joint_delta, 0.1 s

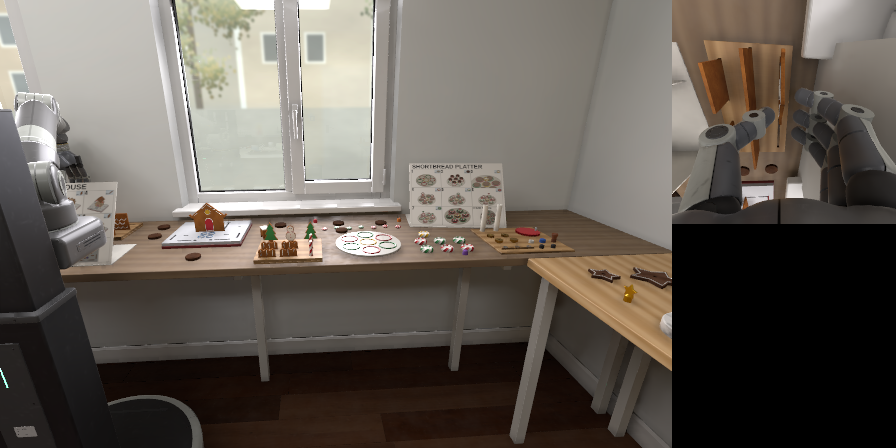R joints -27 56 6 47 -33 88 6, 715 363 181, 6 -1 -100, 100 0 6, 24, tips 0 -25 176, 30 22 178, 0 23 178, -30 23 178. Torso joints 766. Base. Camera -807 -710 505, 95 -5 -32, -6 -100 -1

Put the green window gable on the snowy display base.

R501503503510508476512501t500500500i500499500m500499500r500499500 B500500500
